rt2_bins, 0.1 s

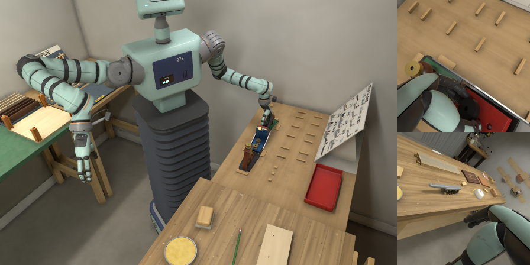R 396 -466 420, 0 0 -100, 87 -50 0, 81, tips 13 -10 103, 18 89 104, 3 90 105. L 213 431 76, 38 -60 -70, 10 -73 67, 37, tips 13 -15 104, 20 -65 105, 5 -64 105. Base. Camera 1144 -491 1081, -68 37 -63, 52 86 -5

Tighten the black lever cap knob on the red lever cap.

0 128 128 128 128 128 128 0 128 128 128 128 128 128 128 128 128 128 128 128 119 145 148 163 128 130 128 128 128 128 128 128 128 128 128 128
